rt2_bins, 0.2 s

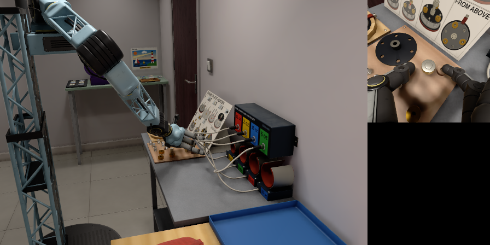R 616 -113 51, 65 43 -62, 57 -82 2, 56, tips 0 -41 176, 30 125 157, 0 39 178, -30 121 160. Camera 98 -1534 668, 32 89 -32, 94 -35 -2

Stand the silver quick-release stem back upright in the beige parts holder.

0 124 129 141 128 128 128 139 128 124 128 128 128 128 128 132 128 128 128 128
